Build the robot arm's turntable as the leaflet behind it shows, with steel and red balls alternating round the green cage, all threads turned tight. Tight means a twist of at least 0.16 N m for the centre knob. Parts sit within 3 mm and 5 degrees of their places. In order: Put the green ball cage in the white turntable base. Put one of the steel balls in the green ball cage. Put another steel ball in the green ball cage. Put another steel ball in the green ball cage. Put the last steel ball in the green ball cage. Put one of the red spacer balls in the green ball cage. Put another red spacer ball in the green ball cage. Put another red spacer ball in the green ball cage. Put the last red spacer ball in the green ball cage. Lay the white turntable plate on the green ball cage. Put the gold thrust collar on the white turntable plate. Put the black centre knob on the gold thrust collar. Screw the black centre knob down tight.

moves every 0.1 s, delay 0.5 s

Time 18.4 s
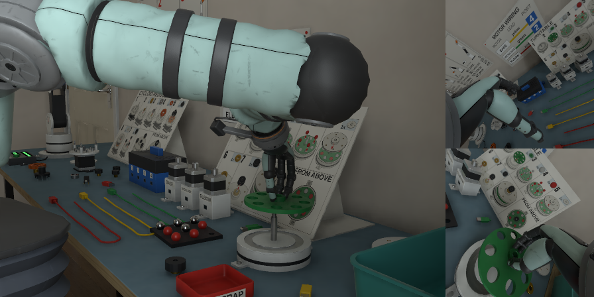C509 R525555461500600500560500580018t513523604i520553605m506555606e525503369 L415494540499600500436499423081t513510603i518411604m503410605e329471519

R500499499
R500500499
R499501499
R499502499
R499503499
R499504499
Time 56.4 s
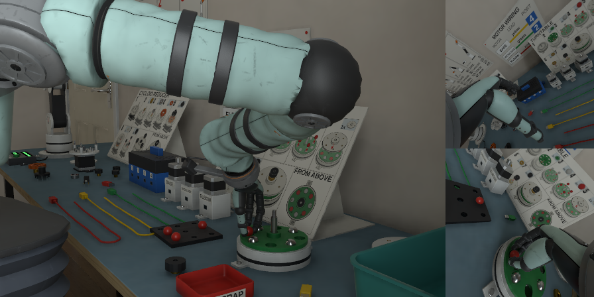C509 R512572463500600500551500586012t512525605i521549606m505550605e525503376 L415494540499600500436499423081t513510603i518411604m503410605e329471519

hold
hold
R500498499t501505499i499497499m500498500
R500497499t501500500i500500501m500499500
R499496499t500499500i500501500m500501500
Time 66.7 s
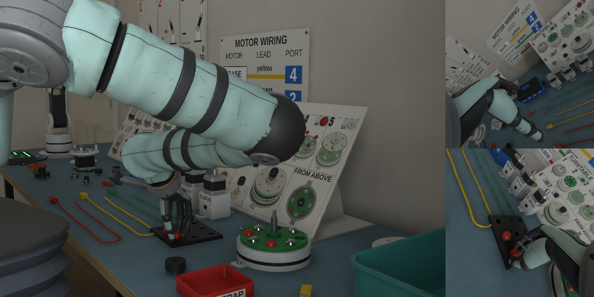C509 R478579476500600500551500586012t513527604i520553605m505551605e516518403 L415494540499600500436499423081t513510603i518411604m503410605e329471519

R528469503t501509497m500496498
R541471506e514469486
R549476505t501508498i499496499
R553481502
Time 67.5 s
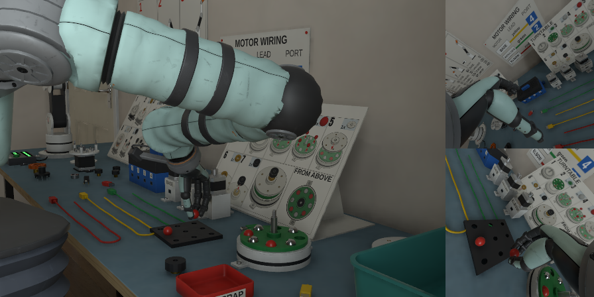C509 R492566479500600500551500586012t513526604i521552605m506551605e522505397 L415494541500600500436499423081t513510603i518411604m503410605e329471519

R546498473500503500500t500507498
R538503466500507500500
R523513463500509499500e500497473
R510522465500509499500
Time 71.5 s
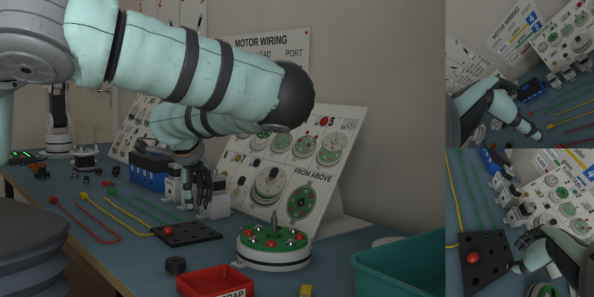C509 R482566486501600500543500590032t513517605i520561606m505562605e517509408 L415494541499600500436499423081t513510603i518411604m503410605e329471519

hold
hold
hold
R500499498
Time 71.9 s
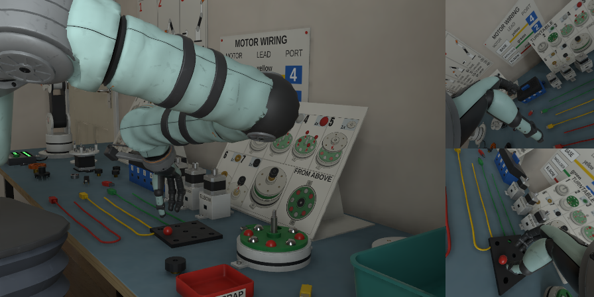C509 R472569485500600500540500592032t513517605i520561605m505562605e515512411 L415494541499600500436499423081t513510603i518411604m503410605e329471519

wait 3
R500510499t500506500i500494500m500495500
R500521499
R500522499i500494500m501495500
R500517499t500505500i500494500m501495500
R500510498t500504500i500494500m500495500
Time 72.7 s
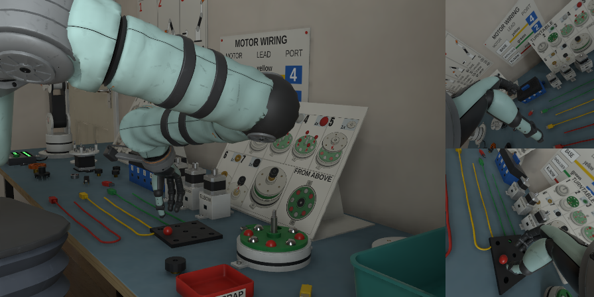C509 R472569485500600500540500592032t513517605i520561606m505562605e515512411 L415494541499600500436499423081t513510603i518411604m503410605e329471519

Rt500502500i500494500m500494500
Rt500499500i500494500m500494500
Ri500499500m500494500
Rt500505499i500497499m500499499
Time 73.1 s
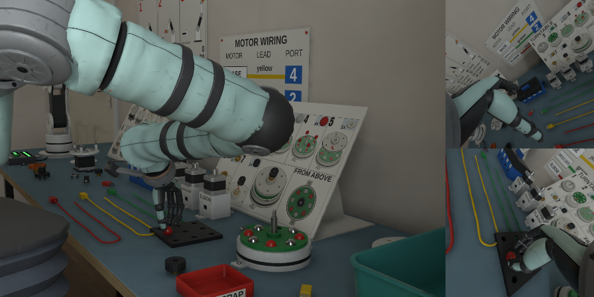C509 R472578485500600499540500592021t513523605i520555606m505557605e513516410 L415494541499600500436499423081t513510603i518411604m503410605e329471519

Rt501512497i499496498m500498498
Rt501516495i499493497m499496497
Rt501512497i499494498m499496498
hold
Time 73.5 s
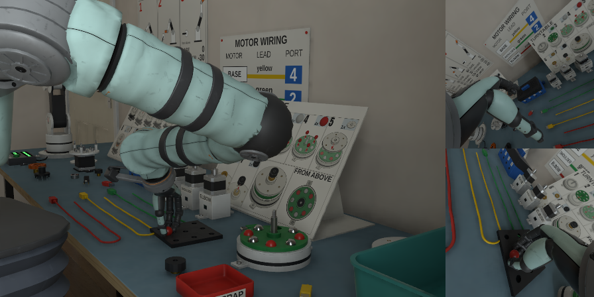C509 R472579485500600500540500592015t513523605i520550606m506551606e513518410 L415494541499600500436499423081t513510603i518411604m503410605e329471519

hold
R504483499t501509498
R509469497501501500500t501508498i499495498m500497499e510479498
R518470494500508500500t501507498
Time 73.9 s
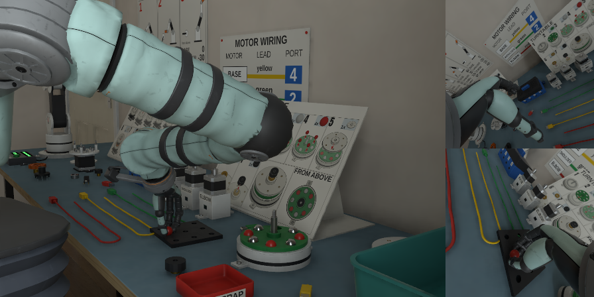C509 R472579485500600500540500592012t512526604i520550606m505550605e513518410 L415494541499600500436499423081t513510603i518411604m503410605e329471519

R528476492500515500500
R537483490500517500500t502508498
R542489488500518500500
R544493488500518500500
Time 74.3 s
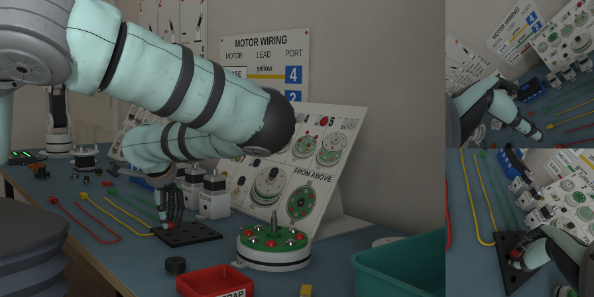C509 R474573485500600500540499591012t512525605i520550606m505550605e515514409 L415494541499600500436499423081t513510603i518411604m503410605e329471519

R543496488500518500500
R541497489500519500500
R540497489500519499500e504492492
R543496489499518499500
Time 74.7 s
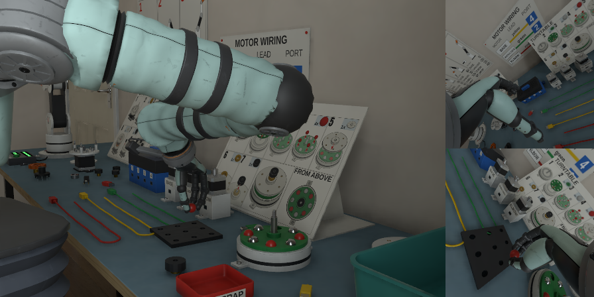C509 R490566481500600500561500579013t513525605i520550605m505550605e520508403 L415494541500600500436499423081t513510603i518411604m503410605e329471519

R544496489500517500500
R538502490500515500500
R528511491500512499500
R515516495500507499500
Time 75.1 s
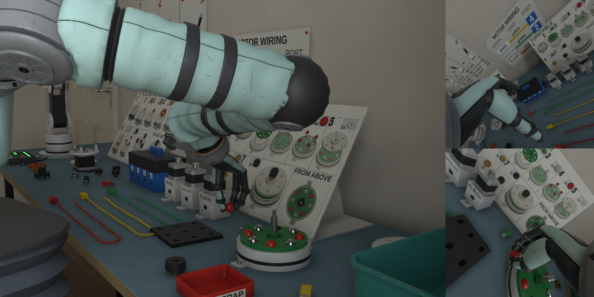C509 R508565476500600500581500559013t513525605i520550605m505550605e523505396 L415494540499600500436499423081t513510603i518411604m503410605e329471519

R505517497
R501510498
hold
hold
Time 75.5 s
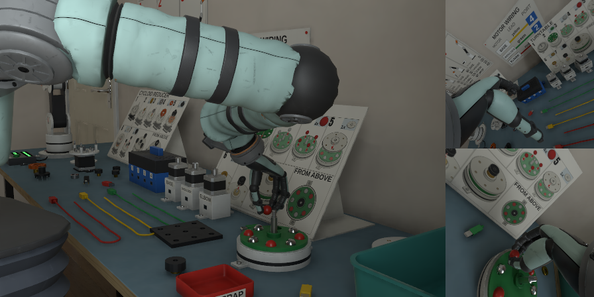C509 R525567473500600500592500539013t513525605i520550605m505550605e524504393 L415494540499600500436499423081t513510603i518411604m503410605e329471519

hold
hold
R499498500t500506498i499496499m500498499
R500497500t500502500i500499500m500499500
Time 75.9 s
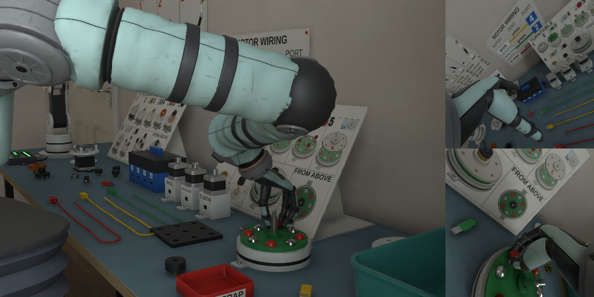C509 R526572472500600500593500537013t513525605i520550605m505550605e523507393 L415494541499600500436499423081t513510603i518411604m503410605e329471519

R500496499t500499500i500501500m500501500
R499494499t500499500i500501500
R499487499t500498500i500502500m500502500
R500481499t500498500i500503500m500503500
R500474499t500495500i500507500m500507500
R500471499t500494500i500509500m500509500
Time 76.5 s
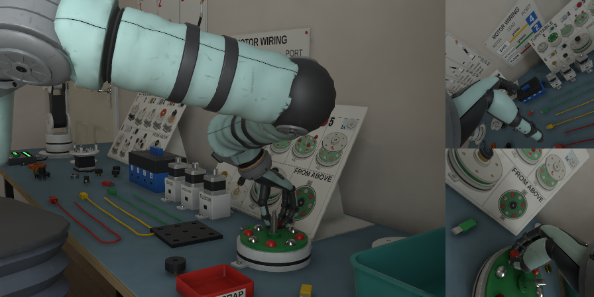C509 R526571472500600500593500537013t513524605i521550606m505550605e523507393 L415494541499600500436499423081t513510603i518411604m503410605e329471519

R499481499t500496500
hold
R500498499
hold
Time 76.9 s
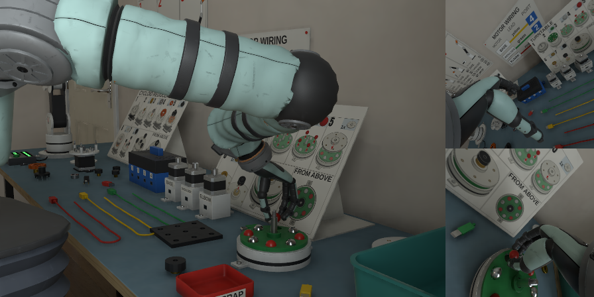C509 R526567472500600500593500537017t512522605i521552606m505552605e524505393 L415494540499600500436499423081t513510603i518411604m503410605e329471519

Ri499500500
R499498499 L500502499
R499497499e503500502 L500507499e502507502
Re505503502 L500511499e502512503
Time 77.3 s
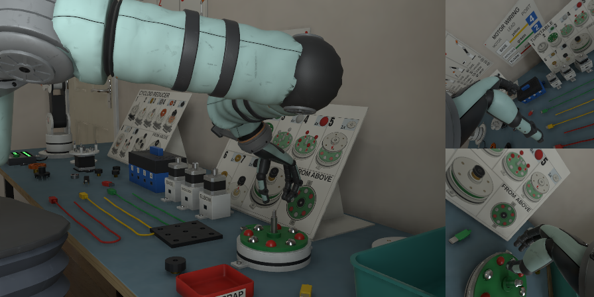C509 R526559472500600500593500537031t512517605i521561606m505561605e524501392 L415494540499600500436499423081t513510603i518411604m503410605e329471519

R500498499e506508501 L500514500e503516503
Re506508501 L500514500e502517503
Re507509502 L500516499e502518503
R500497499e506509502 L499515498e502517503
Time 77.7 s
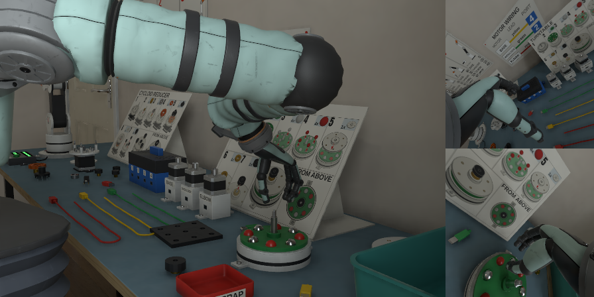C509 R526559472500600500593500537031t512517605i520561606m505561605e525500392 L416495541499600500436499423081t513510603i518411604m503410605e329472519

R499499499e505509503 L499512498e502516503
Re504507503 L499508498e502512503
R499499499 L499505497e501509502
Le501503501
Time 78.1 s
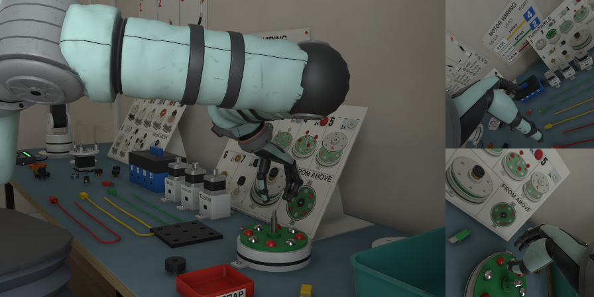C509 R526559472500600500593500537031t512517605i520561606m505561605e528504392 L416502541499600500436499423081t513510603i518411604m503410605e329479520

L499498498
hold
hold
hold
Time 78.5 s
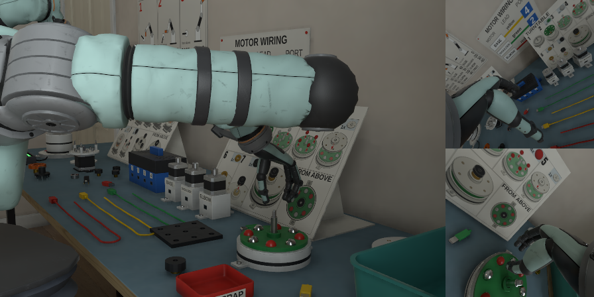C509 R526559472500600500593500537031t512517605i520561606m505561605e530507393 L416508541499600500436500423081t513510603i518411604m503410605e328484521

R513500498t500499500i500502500m500501500
R528501496500499500500t500493500i500507500m500507500
R538502495500498500500t500489500i500511500m500511500
R544502494501498500500
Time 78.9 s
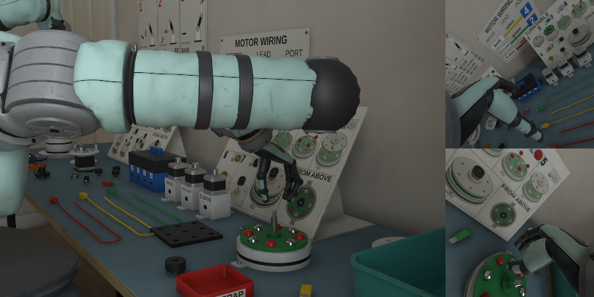C509 R526559472500600500593500537031t512517605i520561606m505561605e530507393 L415508540500600500436500423081t513510603i518411604m503410605e328484521

R547502494501497500500
R548501494500496499500
R548502494500497499500
R548501494501497499500
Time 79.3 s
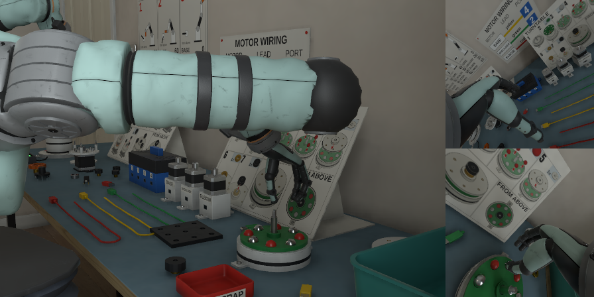C509 R534560472500600499593500538038t512514605i520565606m505565606e530508389 L415508540499600500436499423081t513510603i518411604m503410605e328484521

R547501494501497499500
R547502494501497499500
R545502495501497499500
R542503495
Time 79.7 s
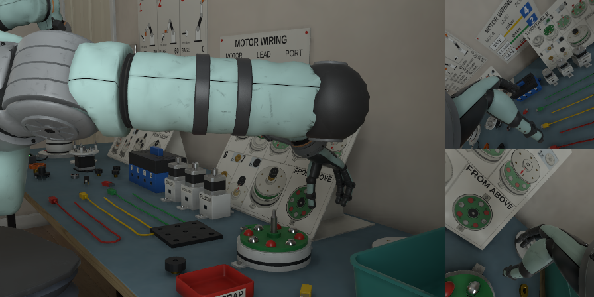C509 R552561470499600499591501542053t512507605i520572606m505572605e530508385 L416508540499600500436499423081t513510603i518411604m503410605e328484521

R531506496500499499500
R519509497500499499500
R508506499
hold
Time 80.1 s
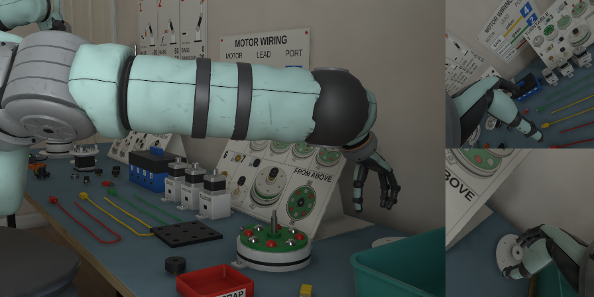C509 R576562467499600500589501546053t512506605i520572606m505572605e530511387 L416508540499600500436499423081t513510603i518411604m503410605e328484521

hold
R499498499
R499500499
R500508499
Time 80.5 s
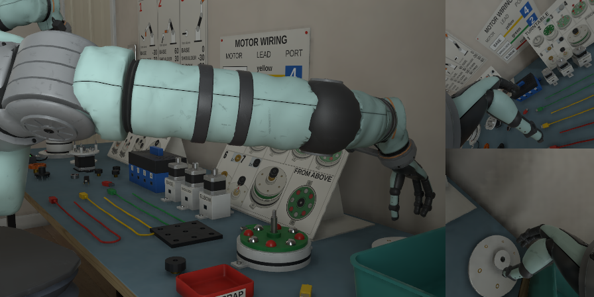C509 R588565466499600499588501548053t512506605i520572606m505572605e529513391 L416508540499600500436499423081t513510603i518411604m503410605e328484521

R501516499
R500521499
R499522499
R499519500
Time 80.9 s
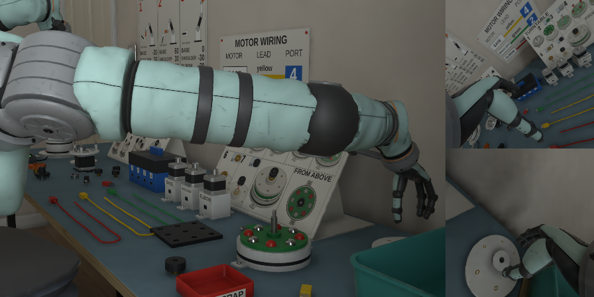C509 R588566466500600500588500548053t512506605i520572606m505572605e529514391 L416508540499600500436499423081t513510603i518411604m503410605e328484521

R499514499
R499507499
Re499499504
hold
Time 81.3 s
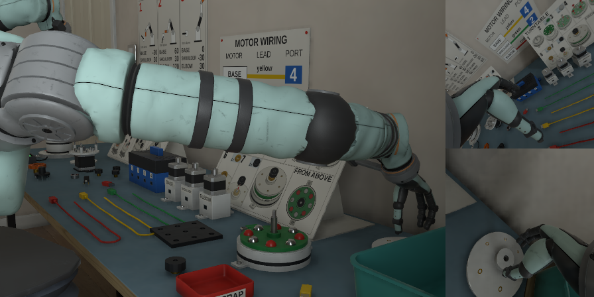C509 R589573466500600499588500548053t512506605i520572606m505572605e529517392 L416508540499600500436499423081t513510603i518411604m503410605e328484521

hold
Rt501502500i500498500m500497500
Rt501504500i500496500m500495500
hold
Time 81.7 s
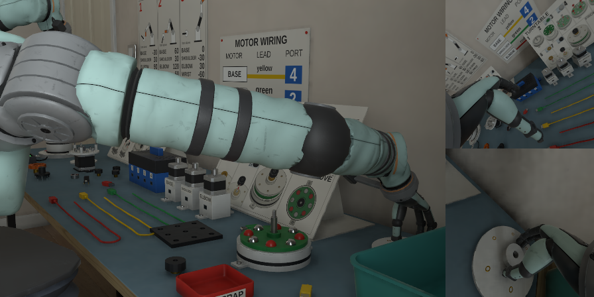C509 R589580466500600500588500548053t512506605i520572606m505572605e528520394 L416508540499600500436499423081t513510603i518411604m503410605e328484521

Rt500504500i500496500m501495500
Rt500504500i500496500m501495500
Rt500504500i500495500m500495500
Rt500499500i500495500m500495500
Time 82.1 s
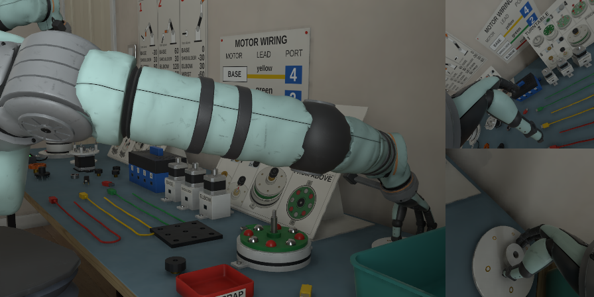C509 R589580466500600500588500548050t513508605i520571606m505570605e528520394 L416508540499600500436499423081t513510603i518411604m503410605e328484521

Ri500494500m500497500
Ri500494500m500500499
Rt500508499i500497499m500497499
Rt501520497i499494499m500492498
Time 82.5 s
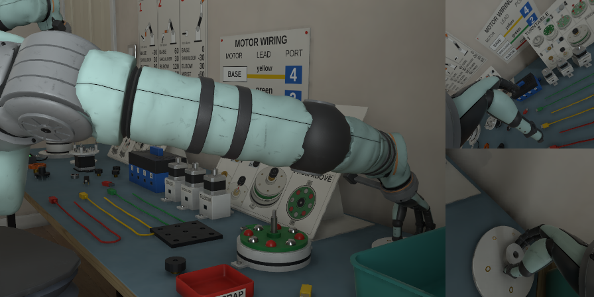C509 R589580466500600500588500548042t513511605i520566606m506565605e528520394 L416508540499600500436499423081t513510603i518411604m503410605e328484521

Rt502529493i499489497m499487496
Rt501522496i499491498m499490497
Rt501522495i499488497m499488496
hold
Ri499489498m500488497
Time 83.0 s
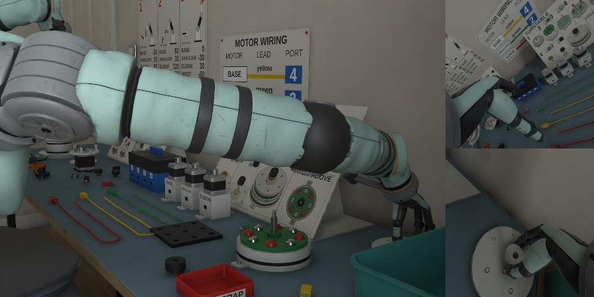C509 R589580466500600500588500548040t513510605i520561606m506563605e528520394 L416508540499600500436499423081t513510603i518411604m503410605e328484521

hold
hold
hold
R498498499
hold
R498497499
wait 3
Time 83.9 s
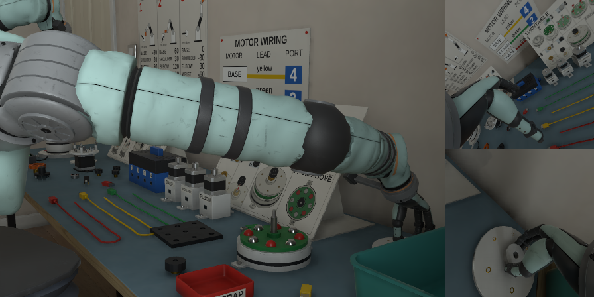C509 R589580466500600500588500548036t513513604i520561606m505562605e528520394 L416508540499600500436499423081t513510603i518411604m503410605e328484521

R496484500
R491469500
R481461500t502524495i498488497m500487496
R471459501t502527494i498487497m500486495
